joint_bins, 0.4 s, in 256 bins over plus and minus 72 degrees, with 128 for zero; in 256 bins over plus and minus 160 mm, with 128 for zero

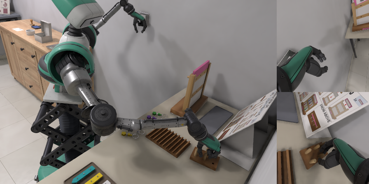R joints 54 59 -40 69 63 -55 6, 617 -486 49, -1 0 -100, 100 -9 -1, 22, tips 15 28 124, 24 66 126, 6 66 125, -10 41 66, -21 39 60. L joints 27 74 22 112 79 -95 14, 445 424 331, 6 -2 -100, -100 5 -6, 21, tips 15 -29 124, 24 -65 125, 7 -65 125, -10 -40 66, -22 -39 59. Torso joints 230. Base. Camera 192 -1067 738, 16 84 -52, 99 -14 6

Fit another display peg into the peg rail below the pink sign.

128 128 128 128 128 128 128 26 128 133 128 128 121 129 128 122 128 128 128 128 128 128 128 128 128 128 128 128 128 128 55 128 128 128 128 128 128 128 128 128 128 128 128 128 128 128 128 128 128 128
